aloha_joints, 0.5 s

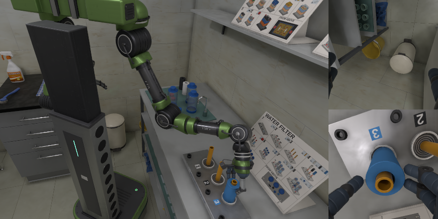R joints 100 26 81 -30 -81 -130, -70 -786 146, 1 0 -100, 88 48 1, 57, tips 0 -37 145, 12 37 147, -12 37 147. L joints 6 -32 144 -23 -109 -64, 300 254 157, 41 -17 -90, -51 78 -37, 126, tips 0 75 145, 12 -74 147, -12 -74 147. Torso joints 748. Base. Camera -697 -703 883, 77 32 -56, 40 -91 4
[0.109, -0.556, 2.507, -0.400, -1.896, -1.111, 1.00, 0.000, 0.075, 0.145, 0.012, -0.074, 0.147, -0.012, -0.074, 0.147, 1.741, 0.454, 1.407, -0.522, -1.409, -2.277, 0.45, 0.000, -0.037, 0.145, 0.012, 0.037, 0.147, -0.012, 0.037, 0.147, 0.748, 0.000, 0.000, 0.000]

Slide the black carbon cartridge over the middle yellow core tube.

[0.109, -0.557, 2.507, -0.400, -1.896, -1.111, 1.00, 0.000, 0.075, 0.145, 0.012, -0.074, 0.147, -0.012, -0.074, 0.147, 1.570, 0.277, 1.847, -0.472, -1.602, -2.442, 0.54, 0.000, -0.043, 0.146, 0.012, 0.042, 0.146, -0.012, 0.042, 0.147, 0.748, 0.000, 0.000, 0.000]
